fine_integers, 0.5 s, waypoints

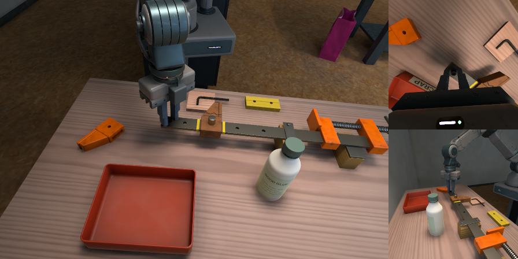R 631 -116 71, 1 0 -100, -47 88 0, 20. Camera 1030 -160 475, -65 18 -74, 20 98 5
63137,-11588,7081,-7581,30383,20,1990

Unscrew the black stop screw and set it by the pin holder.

63113,-11524,7113,11070,29340,81,1990
